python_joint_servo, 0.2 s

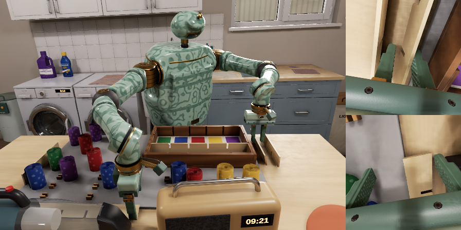R joints 92 64 -81 54 -131 117 -99, 515 -594 32, -10 8 -99, 76 -64 -12, 90. L joints 96 7 -89 75 119 -106 58, 543 -29 34, 1 0 -100, -69 -73 0, 24. Torso joints 277. Base. Camera 1014 -837 504, -73 58 -37, 63 77 -4
right.servo_j([1.605, 1.114, -1.414, 0.942, -2.278, 2.035, -1.730])
right.gripper.move(0.090)
left.servo_j([1.667, 0.115, -1.559, 1.302, 2.071, -1.849, 1.015])
left.gripper.move(0.024)
torso.move(0.277)
base.move(0.000, 0.000, 0.000)

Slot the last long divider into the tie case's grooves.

right.servo_j([1.595, 1.108, -1.413, 0.928, -2.276, 2.021, -1.731])
left.servo_j([1.667, 0.114, -1.559, 1.301, 2.070, -1.849, 1.014])
